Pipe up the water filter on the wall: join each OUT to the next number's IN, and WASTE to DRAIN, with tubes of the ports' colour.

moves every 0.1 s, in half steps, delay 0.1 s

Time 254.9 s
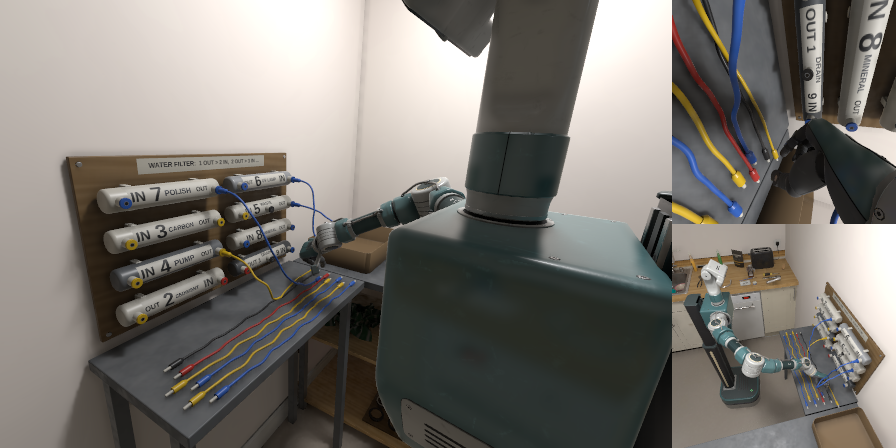C516 R491613509532572561410503543012t515528625i515566625m507544575r490541566l479540559e565537440

R500506497503500506500
R500516497505498511500
R501524496507496516500
R501526496508496517500
R500532497508496517500
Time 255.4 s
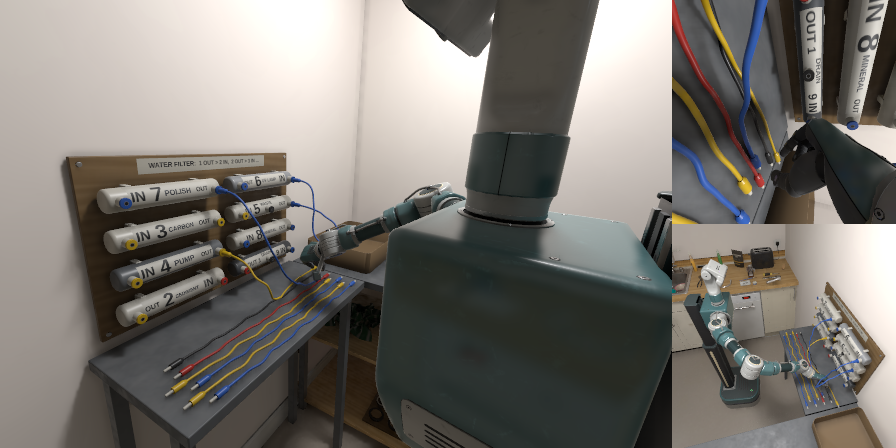C516 R490617509524572565409494541012t515528625i515566625m507544575r490541566l479540559e567541440

R500536497505498514500
R500530497503498509500
R500522497
R494510500501500501500
R486502503
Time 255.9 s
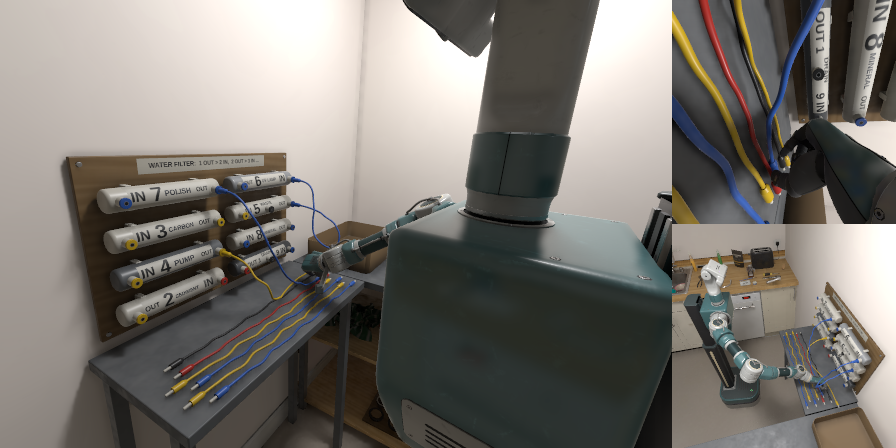C516 R490625509517572568409485539012t515528625i515566625m507544575r490541566l479540559e568548439

R482498504
R483496505
R491484503t500500499
R500472497500500497500
R504462496497500491500e500468503
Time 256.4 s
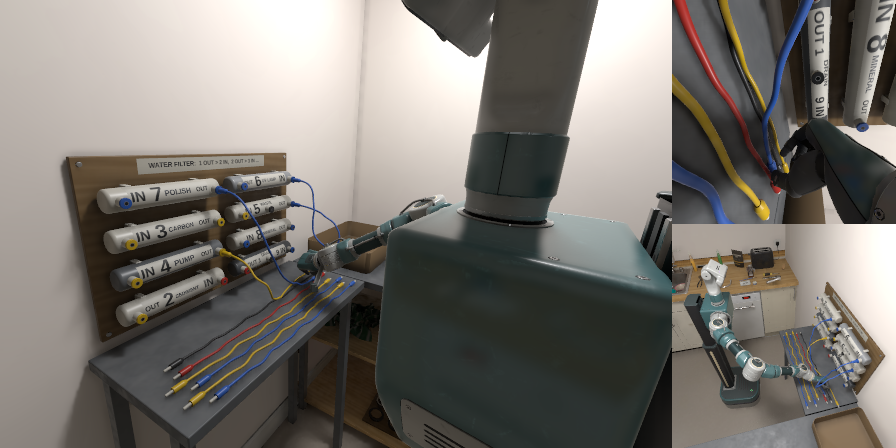C516 R486623511517571568409485539012t515528624i515566625m507544575r490541566l479540559e564548439

R504458496495500486500e494458503
R501462496495500483500e486460503
R501472496493500481500t500500501e480472502
R501478499493500484500e482478501
R503484497495500489500
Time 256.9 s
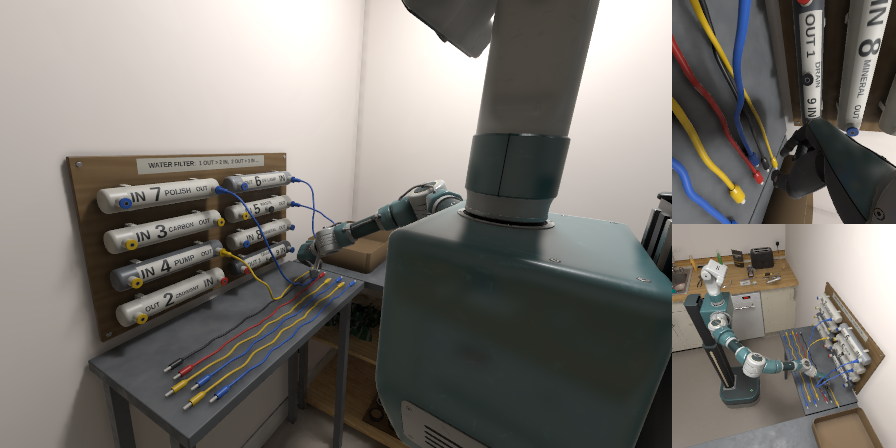C516 R487614510527572564408499540012t515528624i515566625m507544575r490541566l479540559e563539440

R501490496
hold
hold
R500518497500498500500t500502500
R499538499501494501500t500505499i500498500
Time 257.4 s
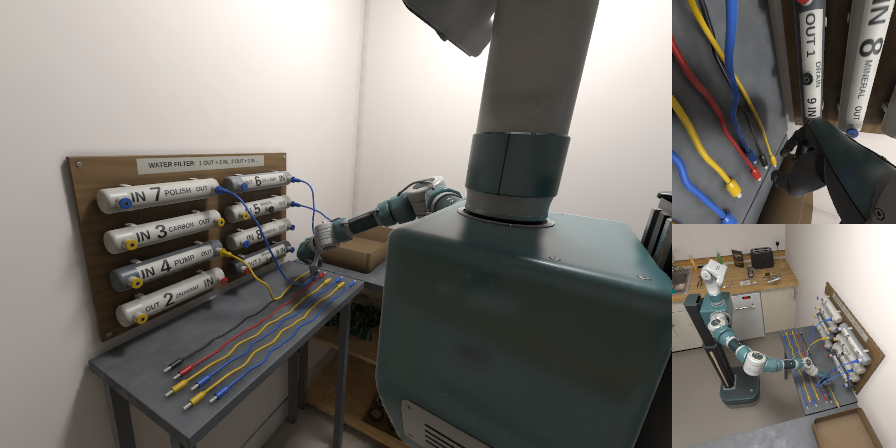C516 R488613510529572563408503539012t515528625i515566625m507544575r490541566l479540559e562537440

R497550497501494501500t501513496i502490497m500500498r500500498l500500499
R500552497501496501500t500500499i500498501m499500500r500499500l500499500
R500544497t501506498i501495499m500500499r500500499
R500530497t500493502i499504502m500500501r500500501
R499512496t500495502
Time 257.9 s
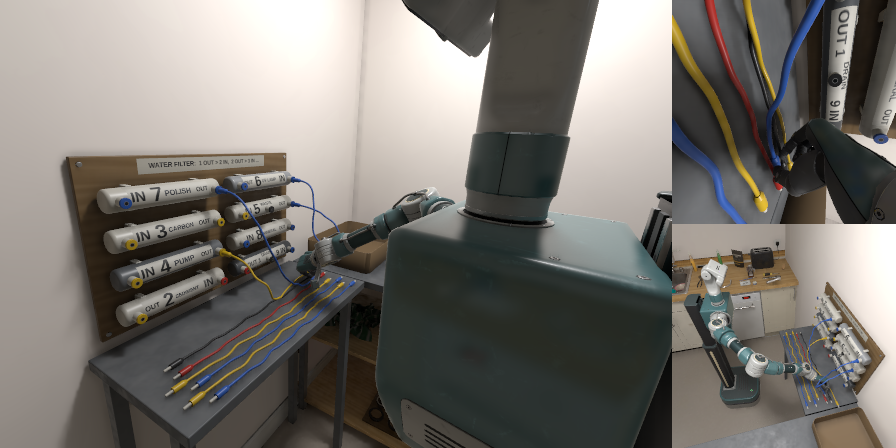C516 R487626510527572564407502536002t515535623i516560624m506544574r490540566l478539559e559544439

R501506496500498500500t500493502i499503501
hold
Rt503494502
Rt503496502i500499500
Rt503503501i501495500
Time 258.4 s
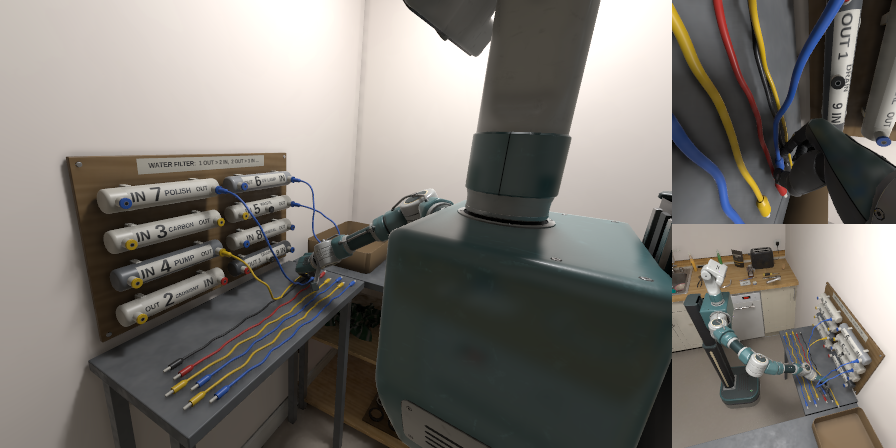C516 R486627510526572564406502535007t513532624i515563626m506544574r490540566l478539559e559545439

R506502500t502505500
Rt502506500i500494500
Rt502503499i500498499
Rt503507498i501492498m500500499r500500499
Rt503512497i502487496m500500497r500500497l501501498
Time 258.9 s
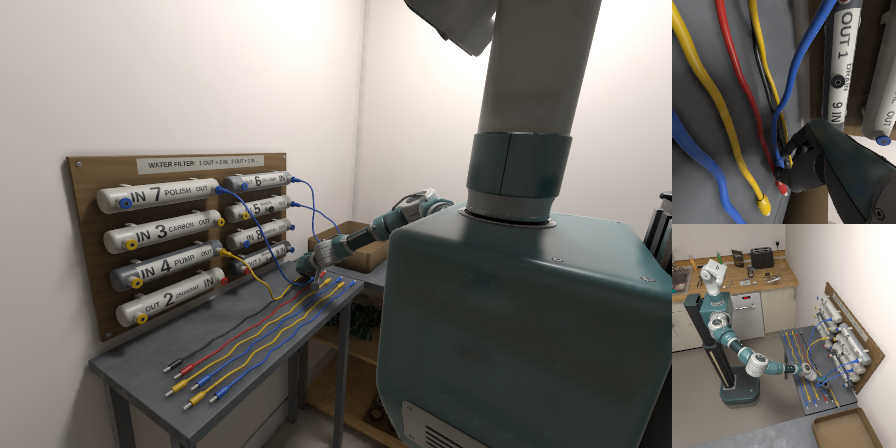C516 R487627510526572564406502535002t512535625i515560626m506544574r490540566l478539559e559545439

Rt504514496i503486496
Rm500500497r500500497l501501497
Ri502487495m500500497r500500497
R503502497m500500497l500500498
Rm500500497r500500497l500500498
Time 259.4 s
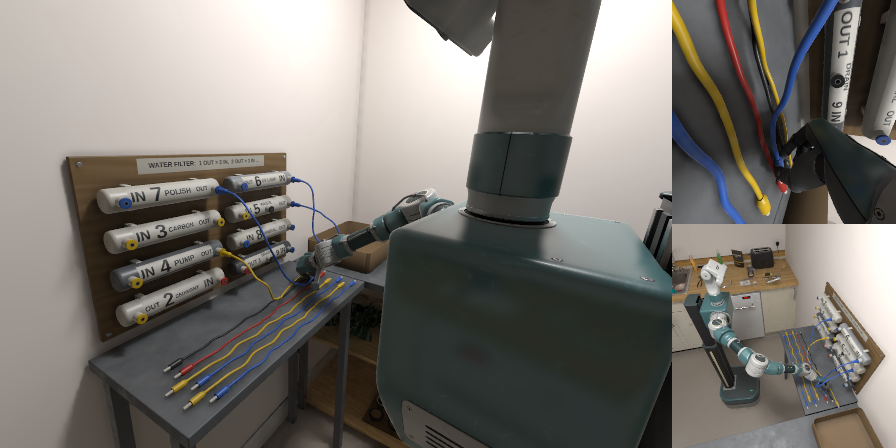C516 R487627510526572564406502535001t512535624i516558626m507544570r490540562l479540556e559545439

hold
Rm500500497r500501497l500501498
hold
Rm500500497r500501497l500501498
hold
Rm500501498r500501498l500501498
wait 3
Rt504512496i502488496m500500499r500501500
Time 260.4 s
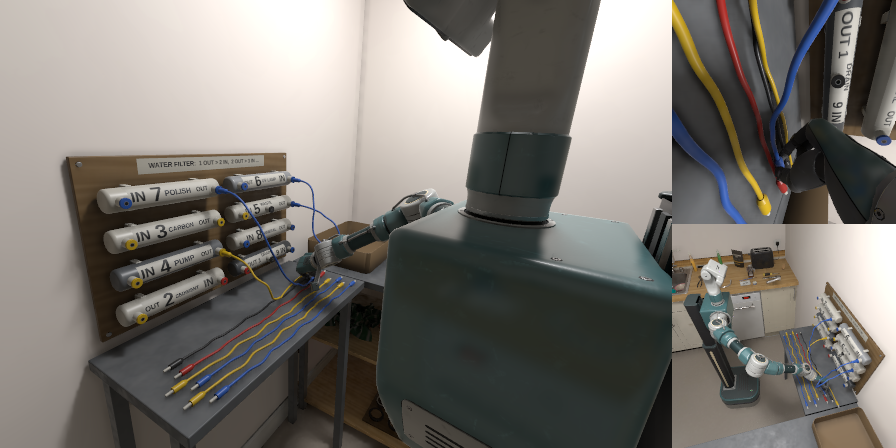C516 R487627510526572564406502535001t512536624i516558626m507545564r490542556l478542551e559545439

R503498497
R503494497t504512497
R501494499i501489496
Rt504511497
hold
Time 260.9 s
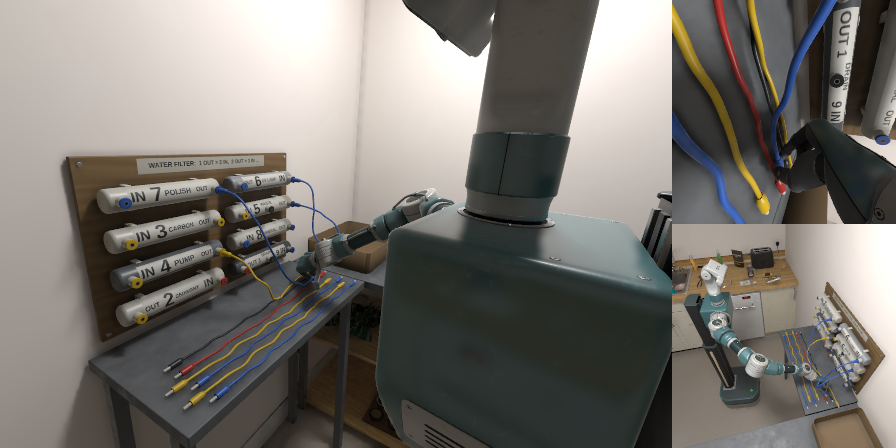C516 R487626510526572564406502535001t512535625i516558626m507545563r490543556l478542551e559545439

hold
hold
hold
hold
Rt503509497i502491497m500500501l500500501
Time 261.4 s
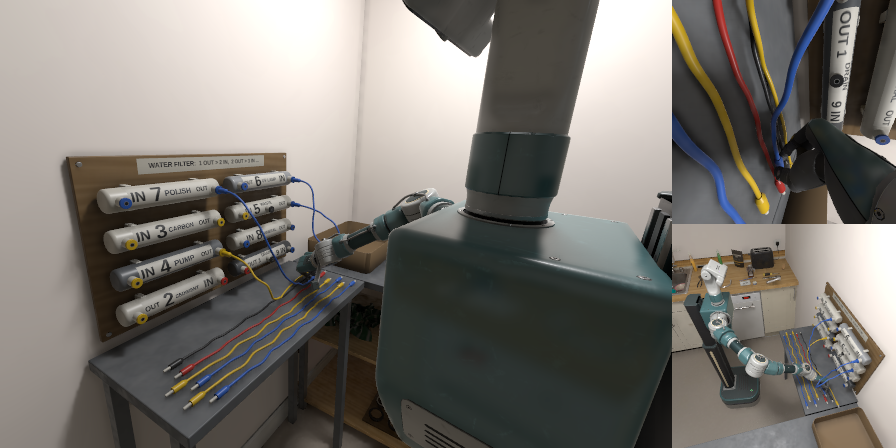C516 R487626510526572564406502535002t513535625i516558626m507545563r490543556l478542551e559545439

R501496496t503502499i501498499m500499505r500498503l501499504
Rt502495500i499505500m500499509r500498505l501498507
Rt502494500i499506500m499499509r500498508l500498504
R500498497t502493500i499506500r500499506
Rm500500503r500500504l500500502
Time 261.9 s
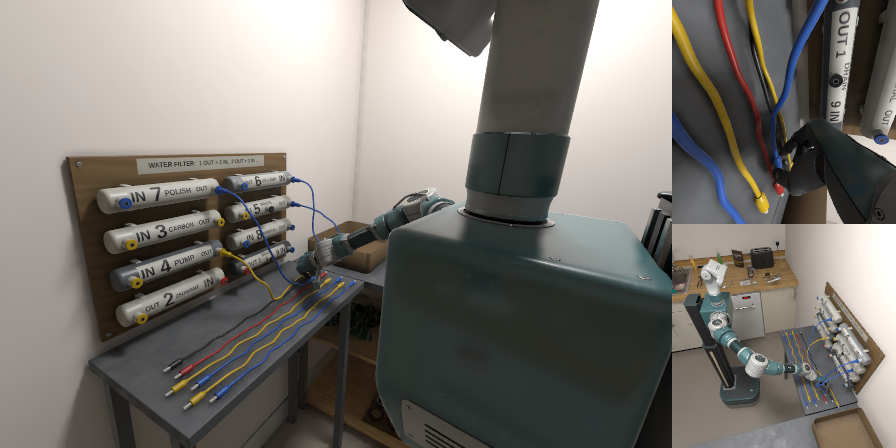C516 R487626510526572564406502535008t514531624i515563626m506544572r490540563l478540556e560545439

Rt501496500i500501500
Rm500500501r500500501
Rl501500501
hold
R500490497t501500500
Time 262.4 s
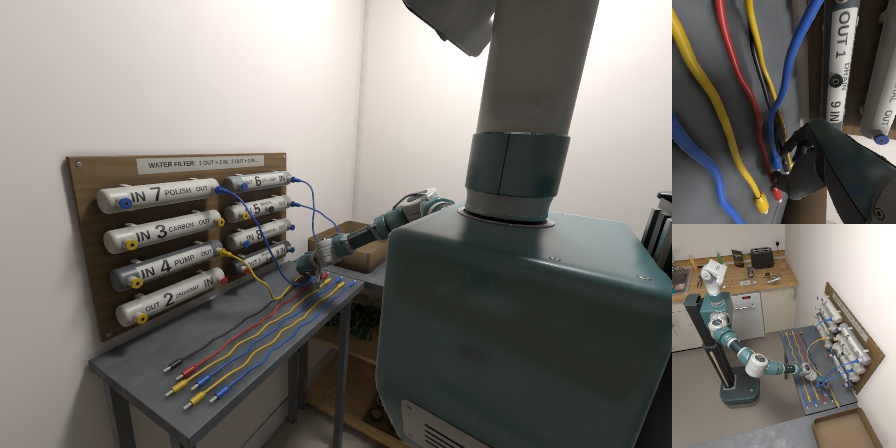C516 R487626510526572564406502535013t515526624i516565626m506544574r490540566l479540559e559545439

R500478497l500499501
R501464496t500501500e504474501
R503452494t499502500e506468503
R501448496499500499500e510472502
R501456496
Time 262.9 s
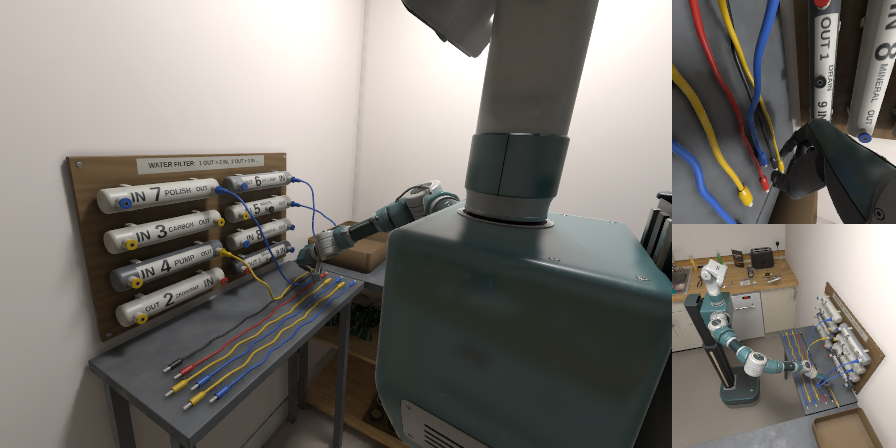C516 R487618510526572564406502535012t515528624i516565626m506544574r490540566l479539560e561540440

R501470496
R501486496
R500496497501500499500
hold
Ri499499500
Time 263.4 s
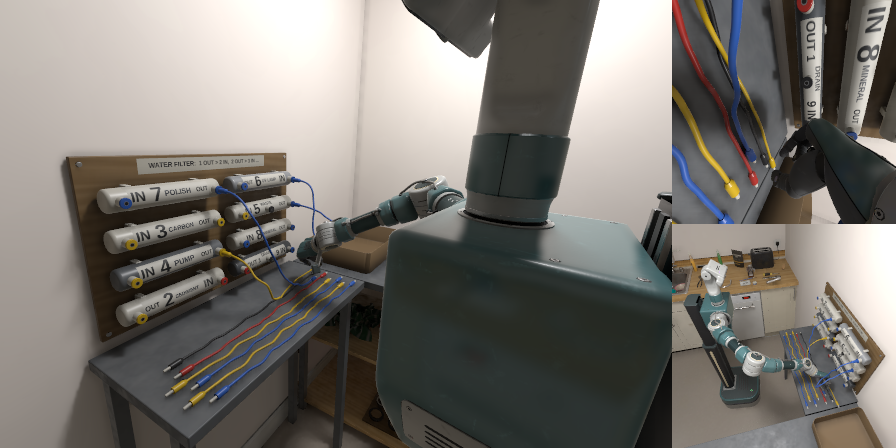C516 R487613510527572564406503535011t515528624i516565626m506544574r490540566l479539560e563537440

R504504504t500504500i500495500
R505514514i500494500
R507526524501498501500t500504500i500494500
R509534533t500504500i501494500
R509538530500498503500t500504500i501494500
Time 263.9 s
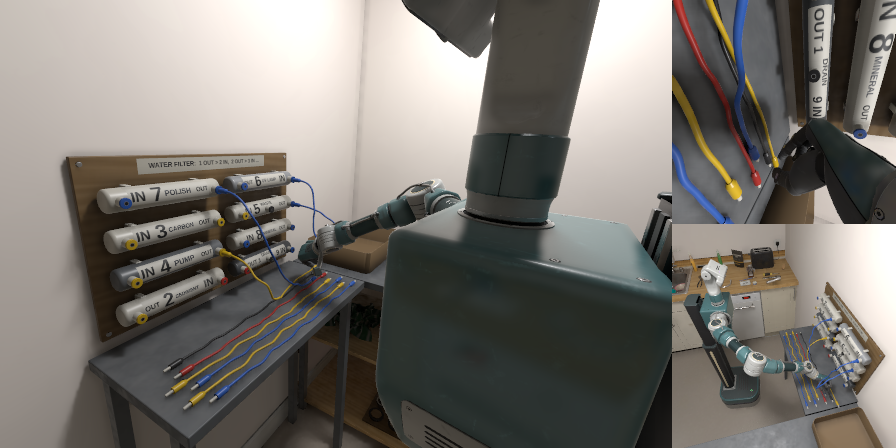C516 R489618515526572565406503534003t515533624i516558626m506544574r490540566l479539560e561540440

R507538519500498503500t500504500i501494500
R504532507501498501500t500504500i501494499
R501524501t500504500
R501514499t500504500
Rt500504500
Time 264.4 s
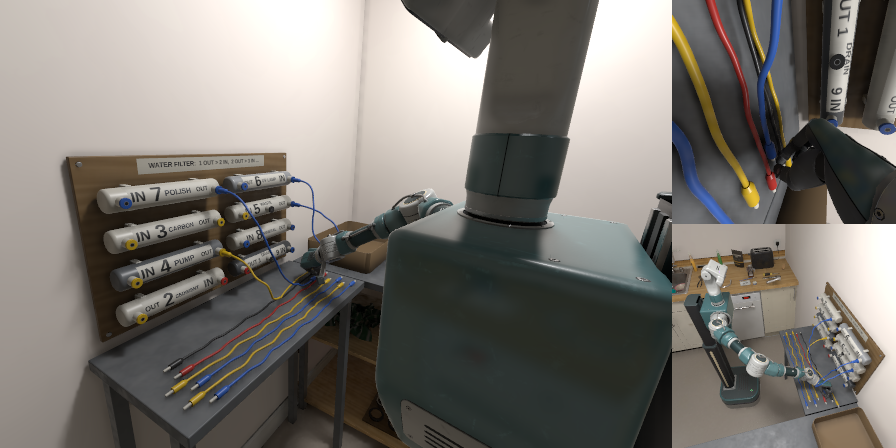C516 R490626518525572565406502533000t515538624i517551625m506544574r490540566l479539560e558545439

Rt500505500
Rt500505499i500496499m500500499
Rt501505498i501494498m500500497r500500498l500501498
Rr500500497l501500497
Rm500500497l501500497
R500496497m500500497r500500497l500501498
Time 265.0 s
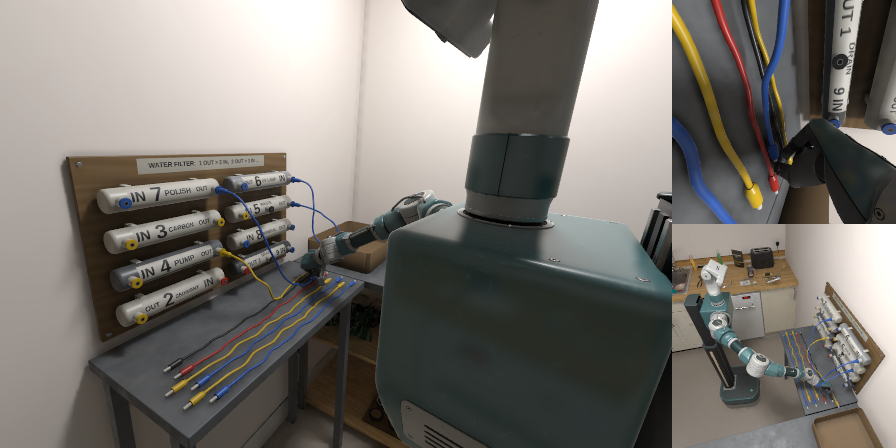C516 R490627518524572565406502533000t515540624i517551625m506544572r490540564l479539558e558546439

Rr500501498
Ri500496499m500500498l500501499
Rr499501499
hold
Rt500504499
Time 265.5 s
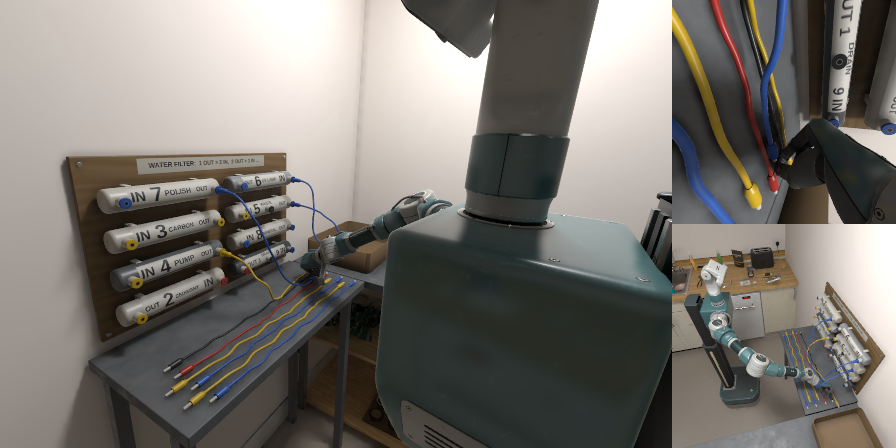C516 R490626518524572565406502533000t515540624i517551625m506544568r490541561l479540555e558546439

Rt500499499i500501500m500500502r500500501l500499501
Rt500493500i499510501m500500504r500499503l500499503
Rt500489500i498518502m500500506r500499505l501498503
Ri498515500m500500504r500499503
Rr500500502l500500502
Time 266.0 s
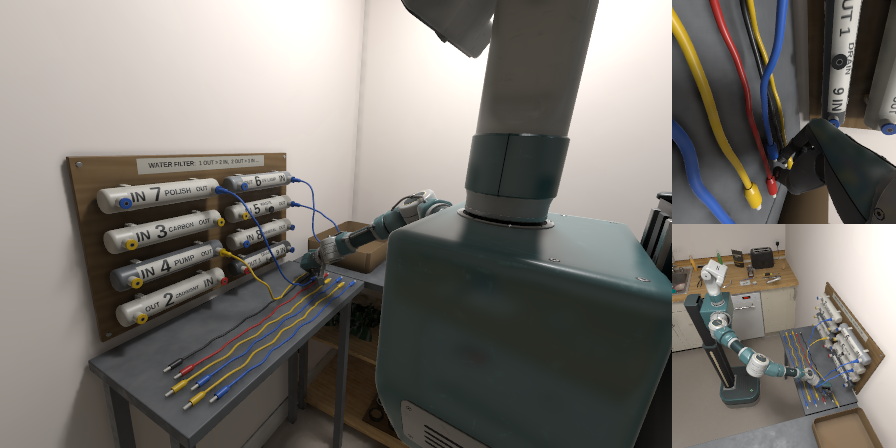C516 R490626518524572565406502533005t515532624i516559627m506544573r490540565l479539558e558546439

Ri500503498
Ri500502499
hold
hold
hold
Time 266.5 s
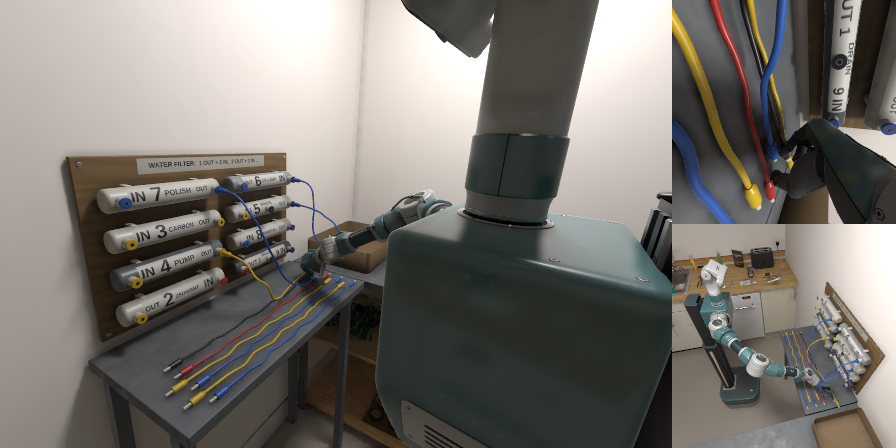C516 R490626518524572565406502533011t515528624i515565625m506544574r490540566l478539560e558546439

R501498496
R500498492t500501500
R500500489
R497500483
R496498476
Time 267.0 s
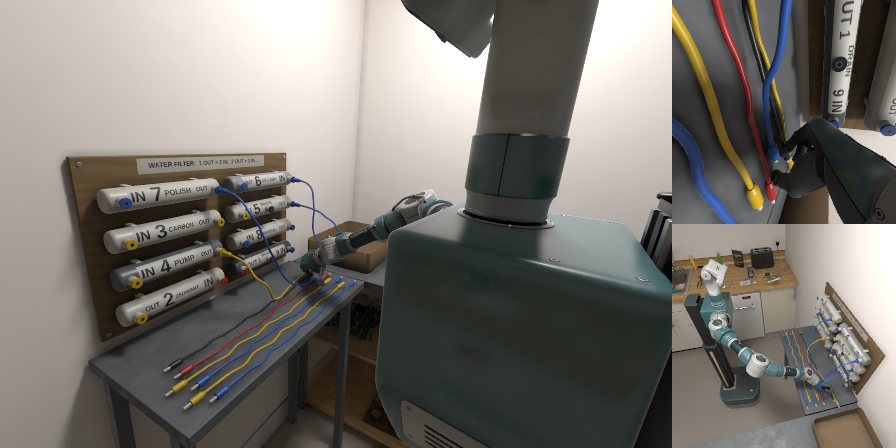C516 R489627517524572565406502533011t515529624i515565625m506544574r490540566l478539560e558546439

R494498470e500494500
R491500467
R489500469
R495502474
R497500486
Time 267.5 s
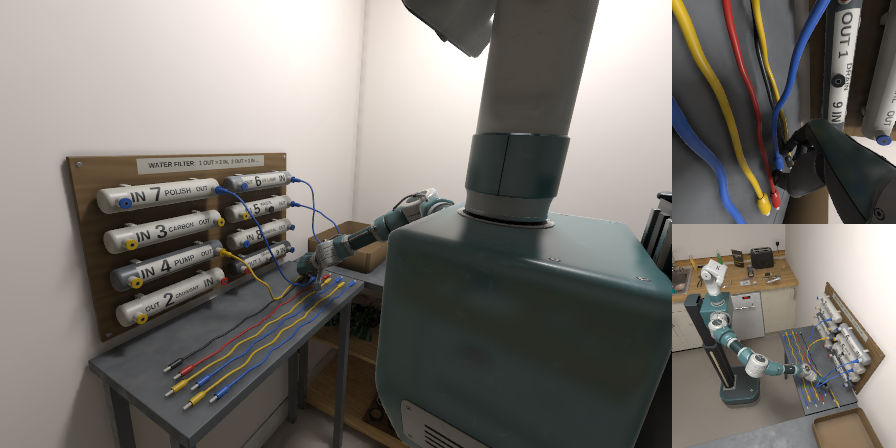C516 R487627510524572565406502533011t515529624i515565625m506544574r490540566l478539560e559545439

R499502493
Ri500499500
hold
hold
hold
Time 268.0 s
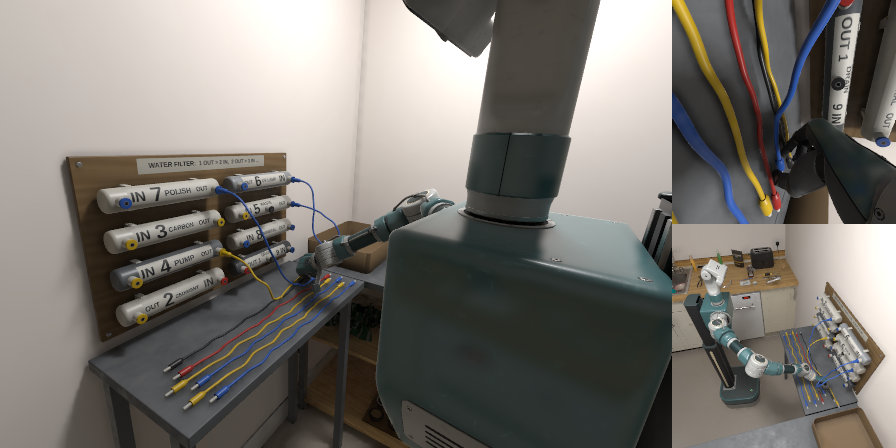C516 R487627509524572565406502533010t515529624i515564625m506544574r490540566l478539560e560545439

R501500496t500503500i500497500
R500500494500498500500t500505500i500496500
Ri500495500
Rt501505500i501495500
Rt500505500i501494500
